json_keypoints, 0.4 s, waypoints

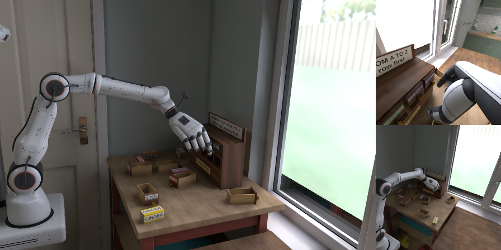R 759 -88 170, 45 11 -89, 23 -97 0, 41, tips 22 23 177, 22 110 178, 9 62 105, -14 57 94, -30 55 85. Base. Camera 193 -1229 600, 39 89 -25, 92 -39 3
{"arm": {"points": [704.9, -101.7, 276.1, 751.6, -58.6, 169.7, 766.0, -118.3, 169.6], "thumb": [21.8, 23.2, 176.9], "index": [22.4, 109.9, 178.3], "middle": [8.8, 62.1, 105.0], "ring": [-14.2, 57.1, 93.9], "little": [-30.3, 55.3, 84.6]}, "base": [0.0, 0.0, 0.000]}

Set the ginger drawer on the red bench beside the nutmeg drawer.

{"arm": {"points": [691.9, -170.5, 247.0, 754.2, -140.6, 145.0, 756.0, -196.8, 145.1], "thumb": [20.8, 25.0, 177.0], "index": [21.0, 108.0, 178.3], "middle": [8.9, 62.1, 105.2], "ring": [-14.2, 57.1, 93.4], "little": [-30.0, 55.9, 84.0]}, "base": [-0.1, 0.0, 0.000]}
